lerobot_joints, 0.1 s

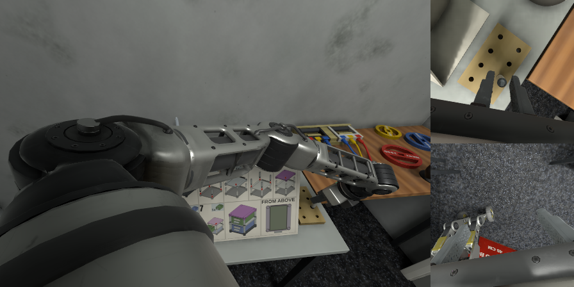R joints -5 110 9 106 110 -88 18, 359 -428 353, 0 0 -100, 0 -100 0, 110. L joints 70 5 -95 43 63 -83 -55, 564 148 73, 6 37 -93, 99 -15 0, 26. Torso joints 470. Base. Head 56 40. Camera 88 70 593, 43 63 -64, 83 -56 0
{"right_j1.pos": -5.3, "right_j2.pos": 109.6, "right_j3.pos": 9.4, "right_j4.pos": 106.3, "right_j5.pos": 109.8, "right_j6.pos": -88.1, "right_j7.pos": 18.5, "right_grip.pos": 100, "left_j1.pos": 70.5, "left_j2.pos": 5.1, "left_j3.pos": -95.1, "left_j4.pos": 42.6, "left_j5.pos": 62.6, "left_j6.pos": -83.5, "left_j7.pos": -54.6, "left_grip.pos": 24, "t1.pos": 469.7, "forward.pos": 0.0, "left.pos": 0.0, "turn_left.pos": 0.0, "pan.pos": 55.9, "tilt.pos": 40.0}

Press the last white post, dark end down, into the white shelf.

{"right_j1.pos": -5.3, "right_j2.pos": 109.6, "right_j3.pos": 9.4, "right_j4.pos": 106.3, "right_j5.pos": 109.8, "right_j6.pos": -88.1, "right_j7.pos": 18.5, "right_grip.pos": 100, "left_j1.pos": 69.3, "left_j2.pos": 4.0, "left_j3.pos": -95.2, "left_j4.pos": 40.2, "left_j5.pos": 62.0, "left_j6.pos": -81.9, "left_j7.pos": -55.4, "left_grip.pos": 24, "t1.pos": 469.8, "forward.pos": 0.0, "left.pos": 0.0, "turn_left.pos": 0.0, "pan.pos": 55.8, "tilt.pos": 39.9}
